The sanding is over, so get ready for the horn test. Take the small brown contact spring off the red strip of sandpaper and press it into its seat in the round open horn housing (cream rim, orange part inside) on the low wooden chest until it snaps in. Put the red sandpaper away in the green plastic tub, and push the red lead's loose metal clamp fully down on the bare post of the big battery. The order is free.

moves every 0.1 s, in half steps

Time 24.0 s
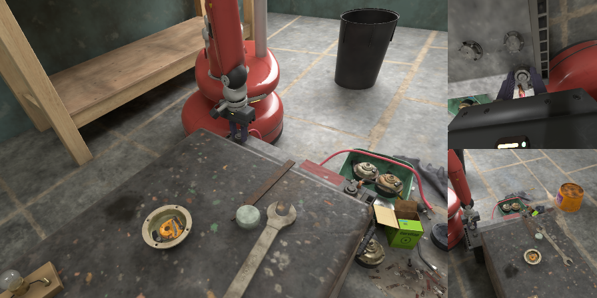C540 R496650437500600500424500565032e488506453

R499524501
hold
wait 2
R500508500
R500502500
R500496500
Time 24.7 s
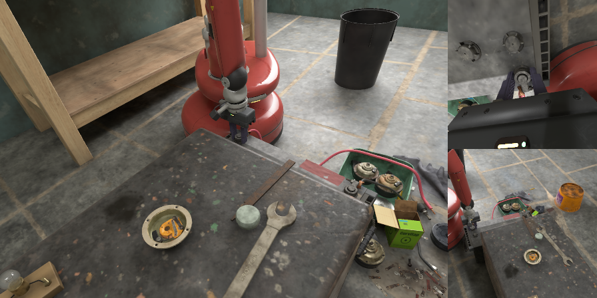C540 R496651437500600500424500565032e490507452

R500492500
R500490500
hold
hold
R500492500500500500524
R500494500
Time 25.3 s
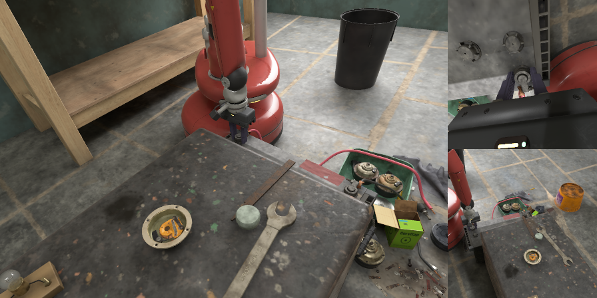C540 R496651437500600500424500565040e490507452

hold
R499500501
R499502501
hold
hold
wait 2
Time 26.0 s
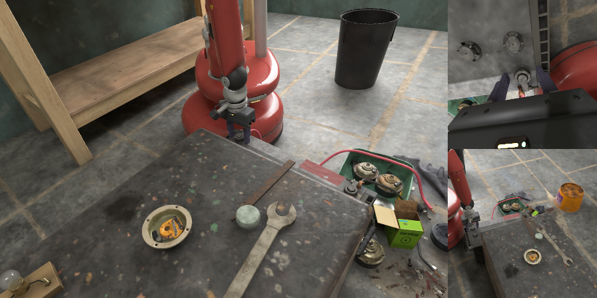C540 R496651437500600500424500565056e489507452

R499476501e469484520
R501452499e450468543
R514430489e453462558
R534426475e470466555
R560452452501502499500
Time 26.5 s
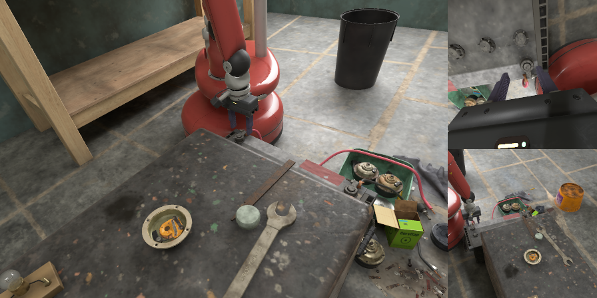C540 R499638434500600500424500565056e481499463

R585484436501504499500
R598502426500504500500
R598504426499504499500
R597502427499504499500
R594502427499504499500
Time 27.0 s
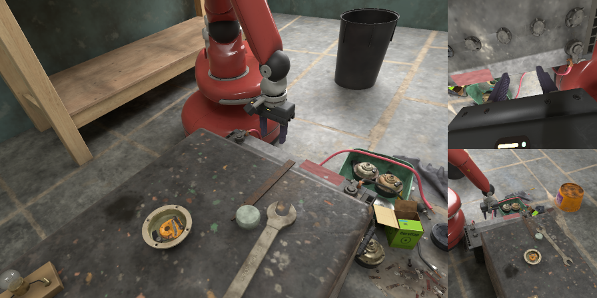C540 R522636417500600501426500567056e491506452

R595502426499506499500e544546451
R594502427e544550454
R590502431499502501500e546552458
R581504440497502500500
R557512455
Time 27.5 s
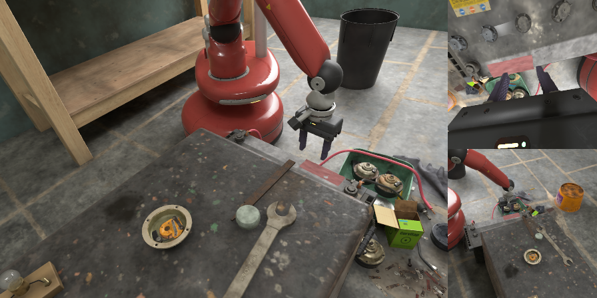C540 R547637398499600501429499570056e503519441

R531518475
R511512489
R503504497500500500500
hold
R499498501
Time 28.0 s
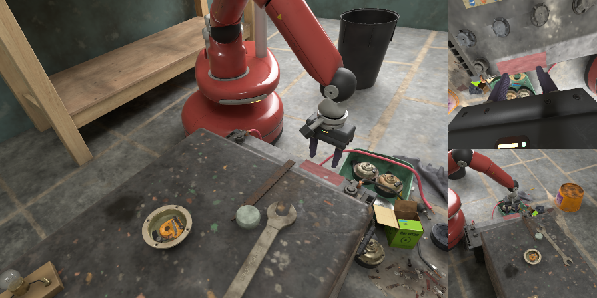C540 R553640393500600500429500570056e506524438

hold
hold
R500518500
R500540500499498499500
R500546500
R500538500
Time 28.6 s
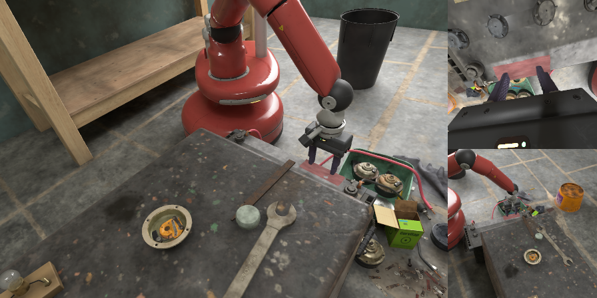C540 R553647393500600500428500570056e508527436

R500530500
R500520500
hold
hold
R500506500500500500490
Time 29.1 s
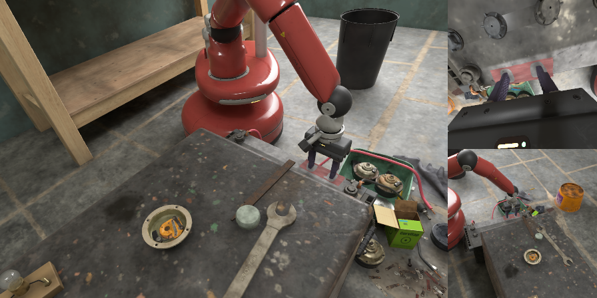C540 R553651392500600500428500570056e509530434

R500506500500500500490
R499506501500500500490
R499506504500500500490
R499506504500500500490
R499506501501500499490
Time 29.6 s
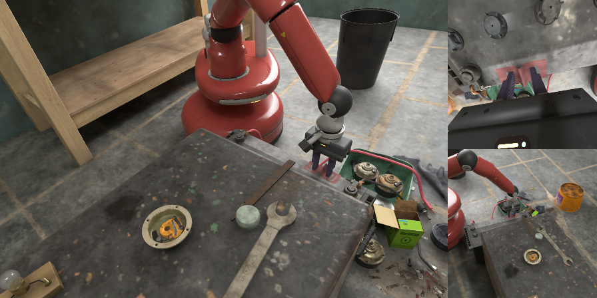C540 R554651392500600500428500570027e509530434

R499506501501500499490
R499506501500500500490
R499506504500500500490
R499506504500500500491
R500506503500500500494
